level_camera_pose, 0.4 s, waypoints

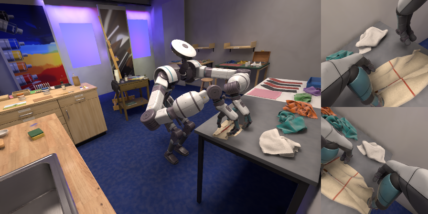R 369 532 791, -9 99 12, 74 15 -65, 57, tips 21 20 153, 30 96 154, 5 98 154. L 498 575 917, -14 98 17, -67 -22 71, 90, tips 21 -3 153, 30 -112 155, 6 -114 154. Base. Camera 1407, -3 41 91, 100 8 0
R592633448491599512574515435057t500500500i500500500m500500500 L625644479486598517433478571090t500500500i500500500m500500500 B500500500

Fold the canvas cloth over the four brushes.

R593633447494600507575509434041t501510499i500491500m501491500 L625644478488598515433481571058t500484500i500517500m500518500
